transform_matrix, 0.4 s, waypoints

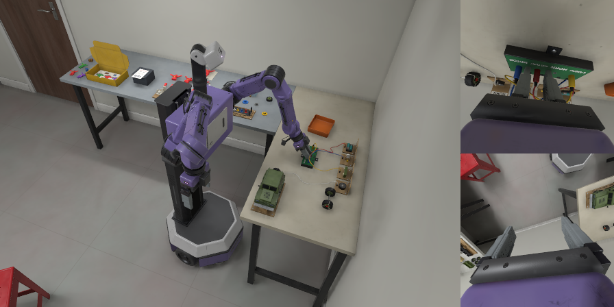R 354 -476 1262, 0 0 -100, 0 100 0, 94. L 521 332 822, 59 9 -80, -15 99 0, 28. Base. Camera 785 -1008 2134, -35 61 -71, 87 50 0
right matrix: -1.000 0.000 0.000 0.354 0.000 1.000 0.000 -0.476 0.000 0.000 -1.000 1.262; gripper: 0.094
left matrix: -0.792 -0.154 0.591 0.521 -0.124 0.988 0.090 0.332 -0.598 -0.002 -0.802 0.822; gripper: 0.028
base: 0.000 0.000 0.000

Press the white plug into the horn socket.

right matrix: -1.000 0.000 0.000 0.354 0.000 1.000 0.001 -0.476 0.000 0.001 -1.000 1.262
left matrix: -0.936 -0.162 0.312 0.488 -0.156 0.987 0.047 0.320 -0.316 -0.005 -0.949 0.851; gripper: 0.031
